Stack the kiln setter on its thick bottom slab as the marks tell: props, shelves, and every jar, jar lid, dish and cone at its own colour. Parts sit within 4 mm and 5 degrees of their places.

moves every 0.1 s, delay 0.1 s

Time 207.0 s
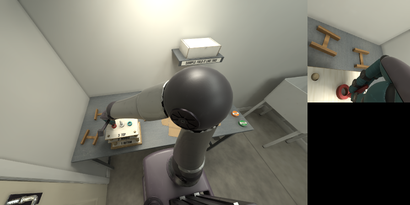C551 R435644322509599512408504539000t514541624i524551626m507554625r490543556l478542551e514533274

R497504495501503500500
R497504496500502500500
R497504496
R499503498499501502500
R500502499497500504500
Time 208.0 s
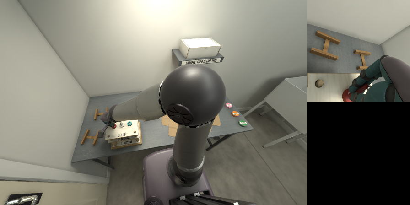C551 R433647320500600505410498543000t514541624i524551625m507554625r490543556l478542551e515534279

R506504503492500509500
R505503503493500509500
hold
hold
R501500499499500501500
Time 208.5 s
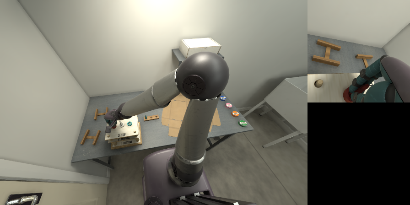C551 R434649321490599496410492544000t514541624i524552625m507554625r490543556l478542551e523536291

hold
hold
Rt503509497i498494498m499494497
Rt501504498i499497499m500497498
Rt500499500i500501500m500501500
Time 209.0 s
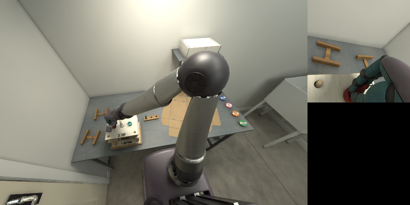C551 R434649321489599496410492544000t514542624i524552625m506554625r490543556l478542551e524536292

Rt500497500i500502500m500503500
Rt500496500i500504500m500505500
Rt500489500i501512499m500511500r500499502l500499501
R501499500i501515500m500511500r500498506l501498505
Rt501494500i499510500m500507500r500499505l500499504
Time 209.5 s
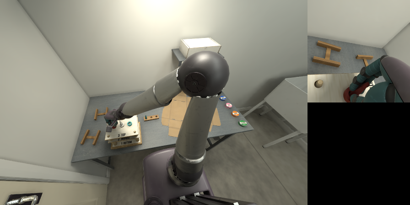C551 R434649321489599495410492544008t514536624i524557625m506561625r490543556l478542551e524536293

Ri499502500m500500501r500499503l500499502
Ri499497500m500497500r500500502l501498503
Rr500500502
R501489499r500500502
R501476499r500500502l500500501
